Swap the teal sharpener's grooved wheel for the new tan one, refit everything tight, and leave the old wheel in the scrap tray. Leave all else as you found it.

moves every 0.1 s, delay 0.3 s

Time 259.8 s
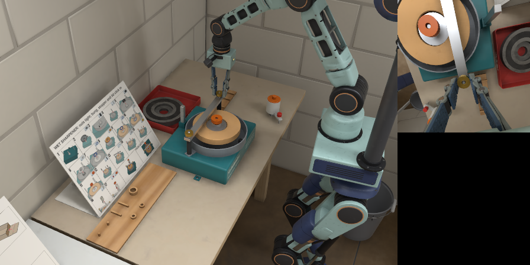C540 R526766627500600500418500558028e581645581

R500500500500559500500
R500500499500560500500
R500500499500561500500
R500500499500560500500
R500500499500560501500e488505485
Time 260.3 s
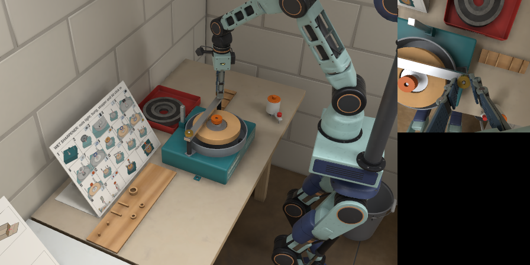C540 R525766627500600500516500599028e576647574

R500500499500559501500
R500500499500559500500
R500500499500560500500
R500500499500559501500
R500500499500560501500e487511484
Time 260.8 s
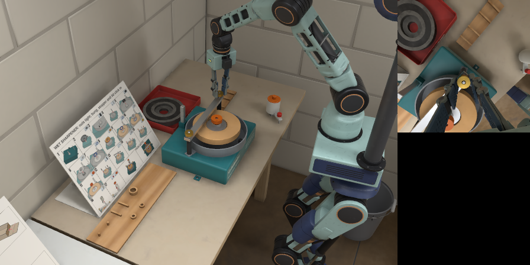C540 R525766627500600500596500528028e570650567

R500500499500560501500
R500500499500559501500
R500500499500559501500
R500500499500560500500e485517483
R500500499500559500500
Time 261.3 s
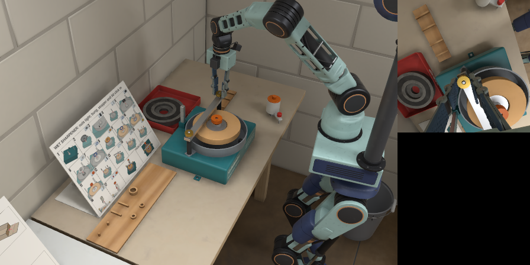C540 R525766627500600500567500426028e563656559

R500500499500560500500
R500500499500560500500
R500500499500560500500e485520486
R500500499500560500500
R500500499500555500500
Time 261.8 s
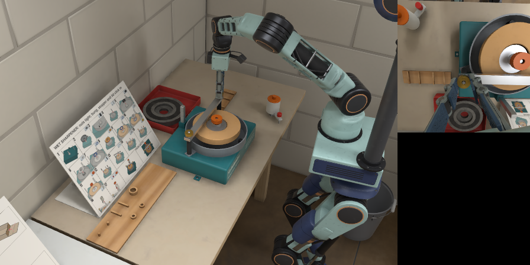C540 R525766627500600500462500408028e556665551

R500500499500533500500
R500500499500512500500
hold
hold
R500500499500499500514
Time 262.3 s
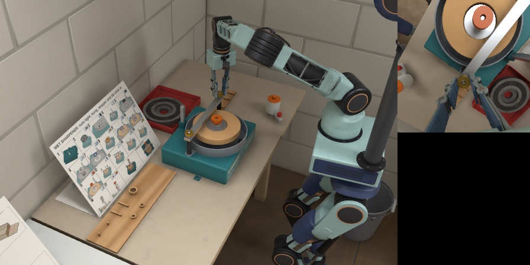C540 R525766627500600500409500460028e551672546

hold
hold
hold
R500501501500496500500
R500500500500475500500
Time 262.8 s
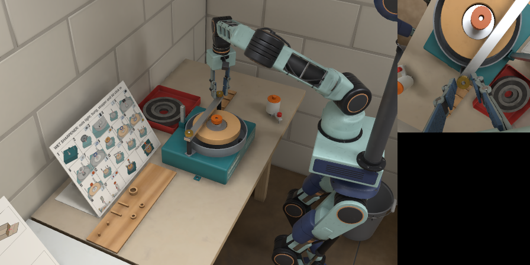C540 R525766626500600500409500459042e551672546

R500500500500453500500e509486507
R501500500500443500500
R501500501500441500500
R500499501500440500500
R500499500500440500500e512484512
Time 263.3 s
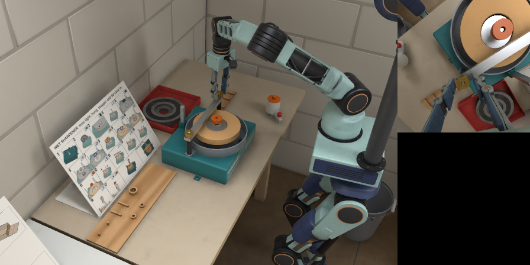C540 R525766626500600500446500416042e554667549

R500500500501441500500
R500500500501440500500
R500499500500442500500
R500500500500440499500
R500500501500441499500
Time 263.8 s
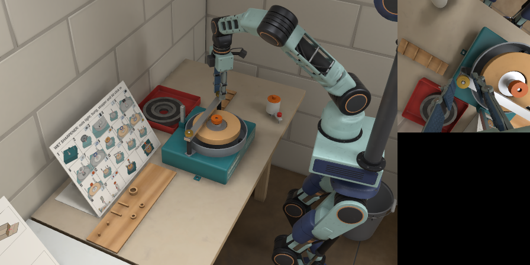C540 R525766627500600500553500415042e562657557

R500500500500441500500e512490515
R500499500500442500500
R500500500500441500500
R500500500500441500500
R500500500500441500500
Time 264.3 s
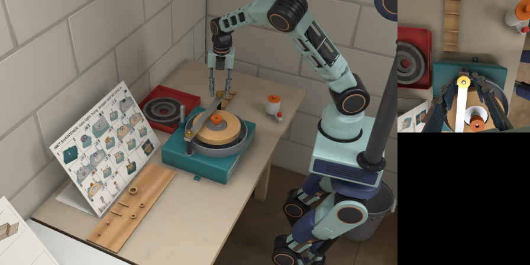C540 R525766627500600500599500512042e569651565

R501500500500442500500e509495512
R500500500500441500500
R500500500500440499500
R500499500500441499500
R500500500500441500500
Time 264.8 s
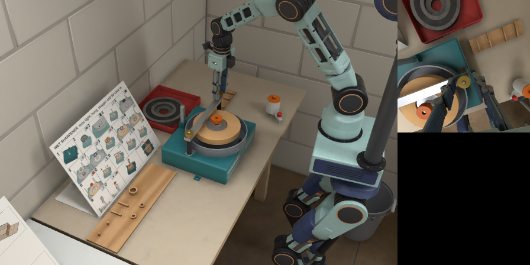C540 R525766627500600500532500595042e575647573

R500500500500440500500
R500500500500441500500
R500500500500441500500e508498510
R500500500500441500500
R500500500500440500500
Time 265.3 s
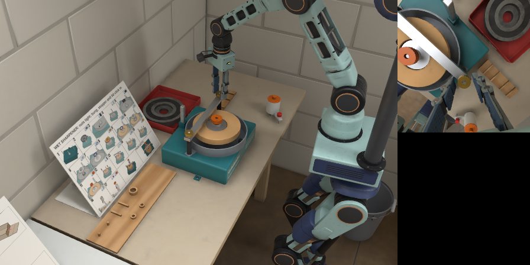C540 R525766627500600500429500570042e580645581

R500500501500441500500
R500500500500445500460
R500500500500465500460
R500500500500487500460
R500500500500499500466
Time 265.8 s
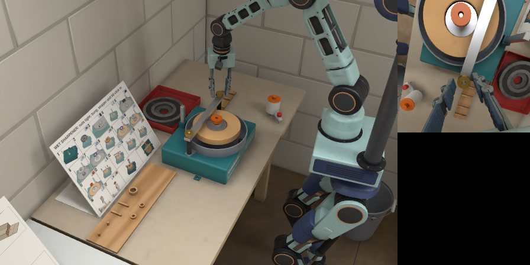C540 R525766627500600500405500469042e584645587

hold
hold
R500500500500504501500
R500500500500525501500
R500500500500547500500e493500488
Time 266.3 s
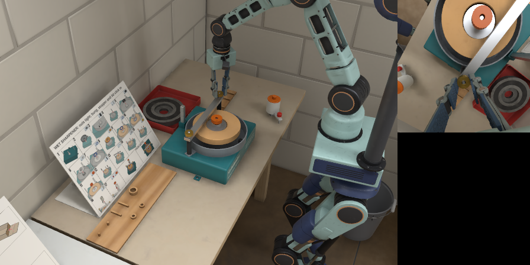C540 R526766627500600500409500459028e585645588

R500500500500557500500
R500500500500559500500
R500500500500560500500
R500500500500560500500
R500500500500559501500e491502486
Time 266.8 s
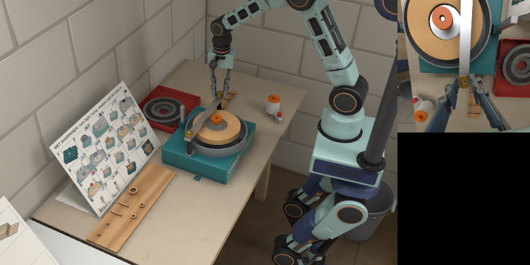C540 R526766627500600500407500537028e581645583

R500500500500559501500
R500500500500559500500
R500500500500559500500
R500500500500561500500
R500500500500559500500
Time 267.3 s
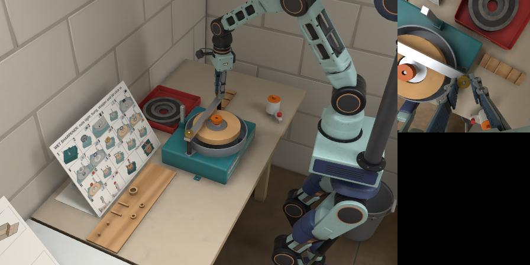C540 R525766627500600500493500600028e577647576

R500500500500559500500e488506485
R500500500500560500500
R500500500500559501500
R500500500500559501500e488509484
R500500500500559500500
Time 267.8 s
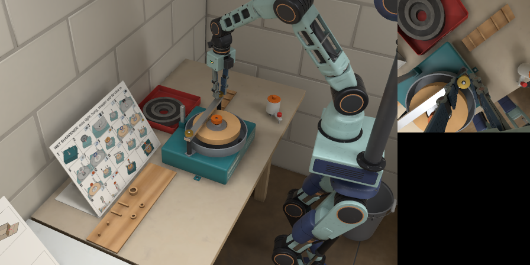C540 R525766627500600500587500548028e571649568

R500500500500559500500
R500500500500560501500
R500500500500560500500
R500500500500560500500e485515483
R500500500500559500500
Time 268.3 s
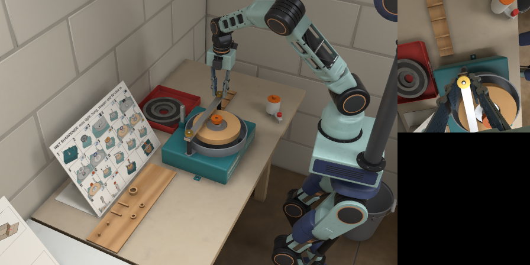C540 R525766627500600500582500442028e564655560

R500500500500558500500
R500500500500559500500
R500500500500560500500e485520484
R500500500500559500500
R500500500500559500500
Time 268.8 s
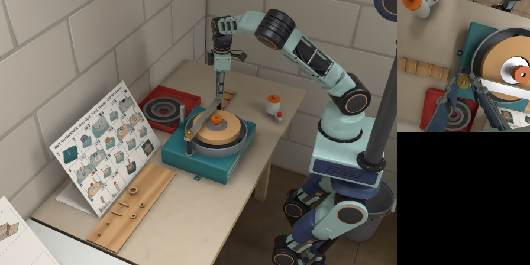C540 R525766627500600499483499402028e557663552

R500500500500555500500
R500500500500534500500
R500500500500512500500
hold
hold
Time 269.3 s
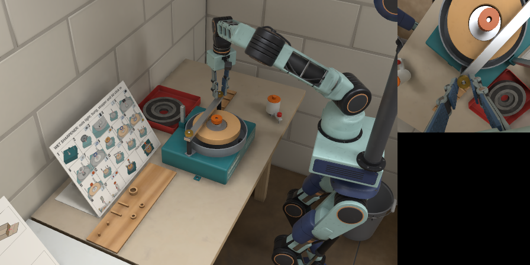C540 R525767627500600500409500458028e551672547

R500500500500500500514
hold
hold
hold
R500500500500496500500
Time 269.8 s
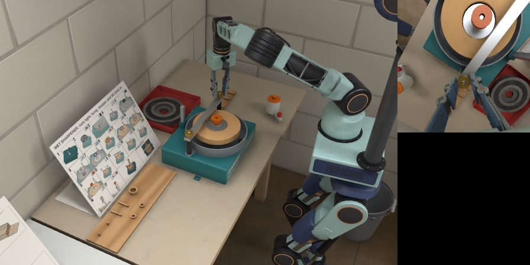C540 R525767627500600500409500459039e551672547

R500500500500475500500e503495503
R500500500500453500500
R500500500500443499500
R500499501500441500500
R500500500500440500500
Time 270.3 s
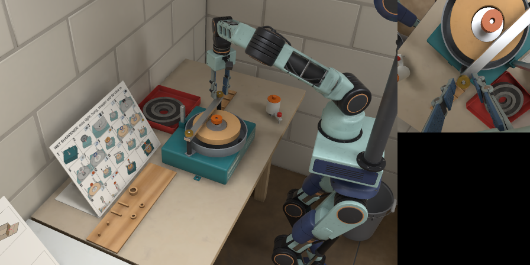C540 R525767627500600500429500429042e553669548

R501500500500440500500e513483511
R500500500500441500500
R500500500500440500500
R500499500500442500500
R500499500500440500500
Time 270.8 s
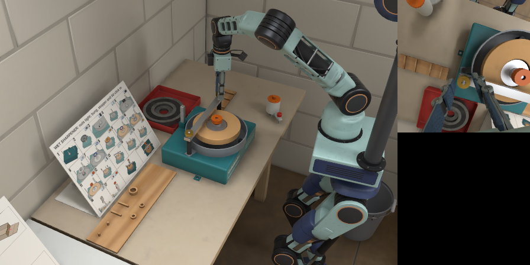C540 R525767627500600500534499406042e560659556

R500499500500440500500e513488514
R500500500500441500500
R500500500500441500500
R500500500500441500500
R500500500500441500500
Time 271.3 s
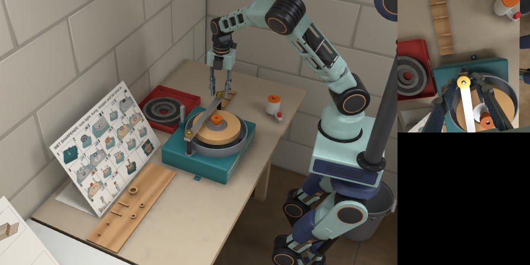C540 R525767627500600500599500489042e567652564

R500500500500440500500e510494513
R500500500500440500500
R500500500500441500500
R500500500500441500500
R500499500500441500500
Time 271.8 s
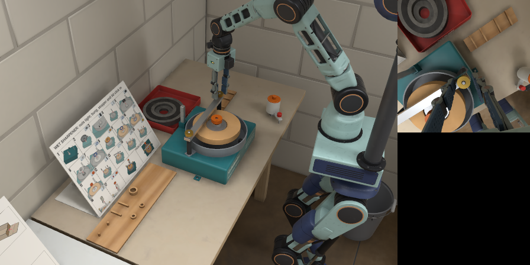C540 R525767627500600500553500585042e573648572

R500499500500440500500
R500500500500441500500e507498510
R500500500501440500500
R500500499501441500500
R501500500500441500500
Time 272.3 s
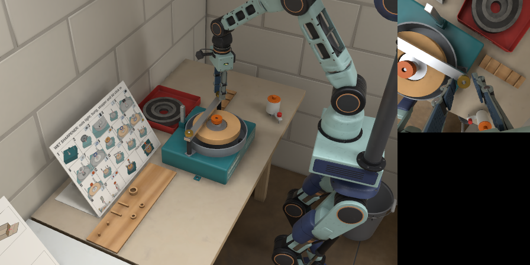C540 R526766627500600499446500584042e579646579

R501500500500441500500
R500500500500441500500
R500500500500444500460
R500500500500466500460
R500500500500489500460
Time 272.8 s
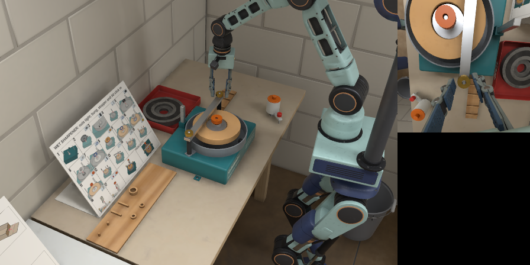C540 R526766627500600500401500488042e584645586

hold
R500500500500500500500
hold
R500500500500504500500
R500500500500525500500
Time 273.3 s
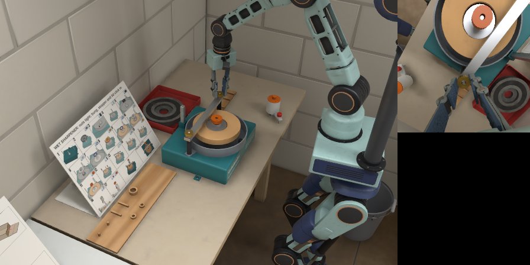C540 R526767627500600500409500458028e585645588

R500500500500548500500e492500488
R500500500500557500500
R500500500500560500500
R500500500500560500500
R500500500500560500500
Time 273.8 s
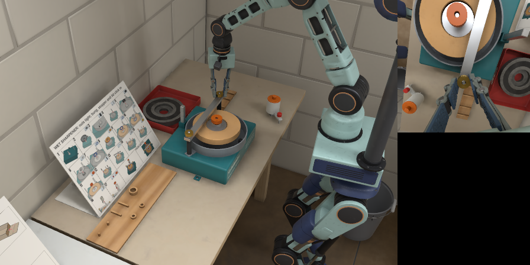C540 R526767627500600500401500516028e582645584

R500500500500560500500e491503486
R500500500500559501500
R500500500500558501500
R500500500500559500500
R500500500500559500500e488504486
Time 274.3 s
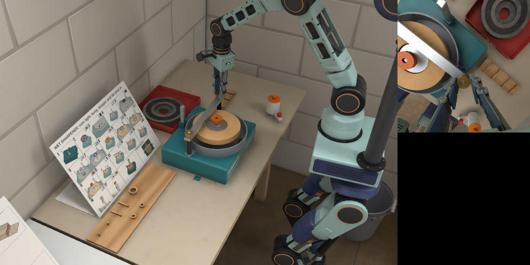C540 R525767627500600500472500596028e578647577

R500500500500560500500
R500500500500560500500
R500500500500559500500
R500500500500560501500e488508484
R500500500500559501500
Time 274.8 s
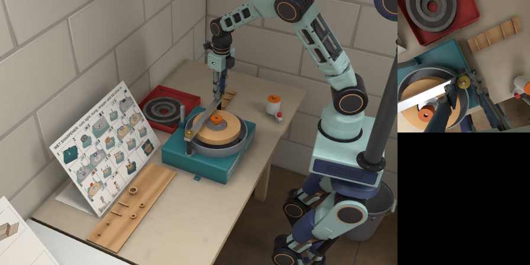C540 R525767627500600500574500567028e572649570

R500500500500559501500
R500500500500560501500
R500500500500558500500
R500500500500559500500e485514483
R500500500500560500500
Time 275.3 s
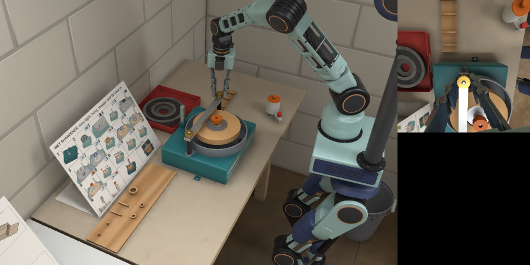C540 R525767627500600500592500461028e565654562

R500500500500560500500
R500500500500560500500
R500500500500559500500e485519484
R500500500500560500500
R500500500500560500500
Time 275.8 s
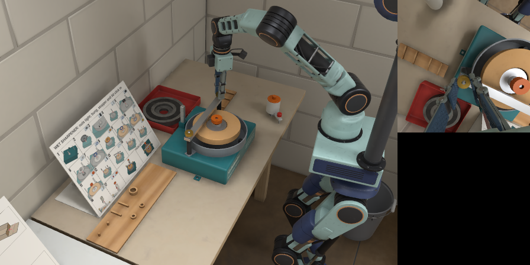C540 R525767627500600499506500400028e558661554

R500500500500560500500
R500500500500554500500
R500500500500534500500e492514493
R500500500500514500500
hold
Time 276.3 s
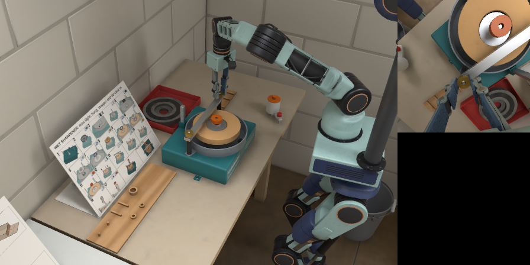C540 R525767627500600500414500449028e551671547

hold
R500500500500501500514
hold
hold
hold
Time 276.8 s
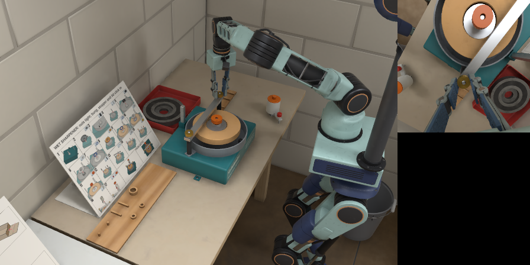C540 R525767627500600500409500459028e550673546

R500498500
R500487500500499500500
R503476501500496500533
R513475505500486500500
R524482510500473500500
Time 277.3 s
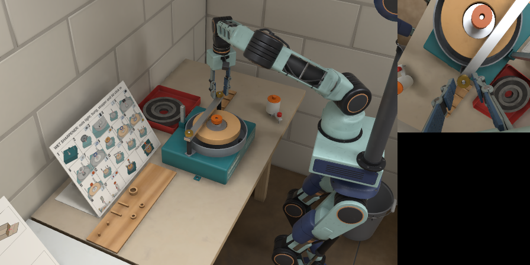C540 R525765627500600500409500459042e551672546

R532493515500459499500
R535503516500449499500
R535510516500445500500
R536513516500444500500e520479525
R535514515501445499500
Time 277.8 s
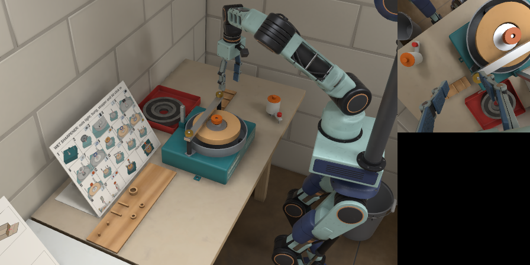C540 R538758633500600500448500415075e560659553

R535514515501444499500
R535513515500445500500
R535514516500444500500
R535514516500444499500
R534514515501445499500
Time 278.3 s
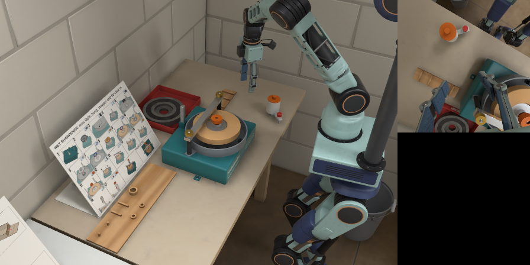C540 R557765641500600500548500412075e572649568

R536515515501444500500e519495528
R534516515500446500500
R532519514500453499500
R527521512500464499500
R518520508500479500500
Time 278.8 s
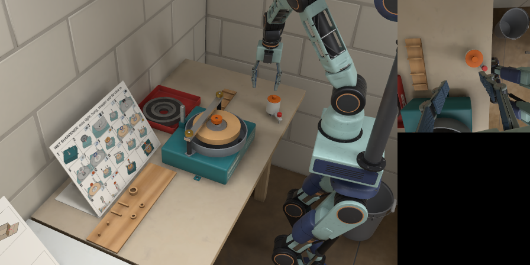C540 R576774649500600500600500497075e583645585

R510518504501492500500
R504510501
R501503500500500500500
hold
hold
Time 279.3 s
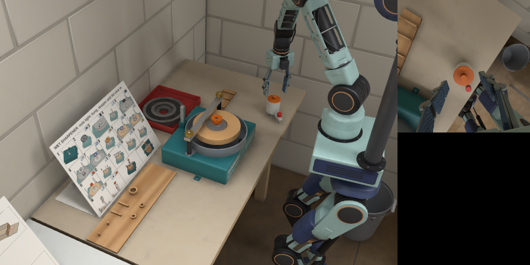C540 R585783653500600500595500532075e585648595

R498512500
R498525500500499500500
R499530500
R500528500
R500524500
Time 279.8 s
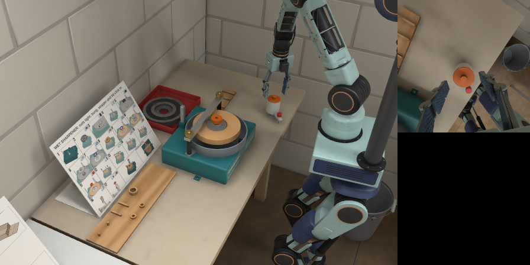C540 R584789653500600499594500533075e584650598

R499519500
R500511500
R501503500
hold
R499499499500500500460
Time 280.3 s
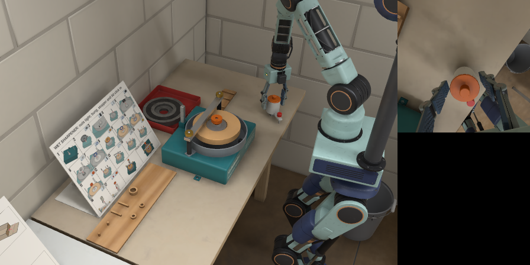C540 R584800653500600500594500533075e581657606

R499500500500500500460
R500500500500500500460
R501500500500500500460
R500500500500500500490
R500500500500500500490
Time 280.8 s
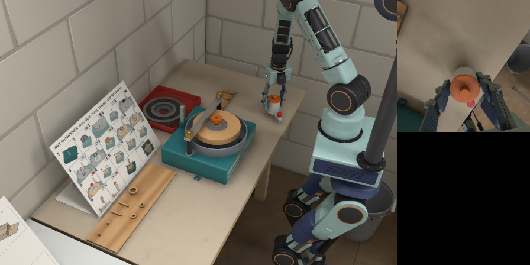C540 R584800653500600500594500533055e581656606

R500500500500500500490
hold
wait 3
R499490500
R498478499500499500500
R493463497500497500500
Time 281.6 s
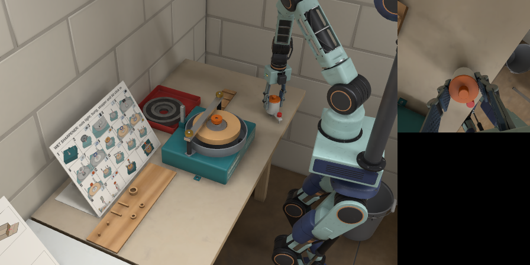C540 R584800653500600500594500533054e581656606

R486453495500494500500
R476449492500491499500
R467451489500488499500e506482463
R459456486500487499500e505486467
R454460484500487500500e505490473
